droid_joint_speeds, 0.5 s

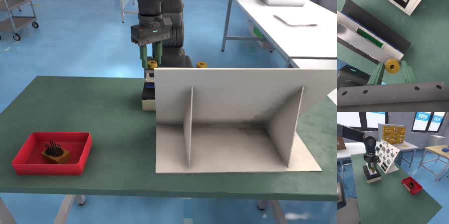R joints 5 16 93 0 71 142, 448 -101 146, 0 0 -100, 54 -84 0, 41. Torso joints 328. Base. Camera 1195 -120 485, -81 8 -58, 9 100 1

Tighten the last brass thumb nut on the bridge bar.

[0.00, 0.00, -0.01, 0.00, 0.01, -1.50, 0.62, 0.000, 0.000, 0.000, 0.000]
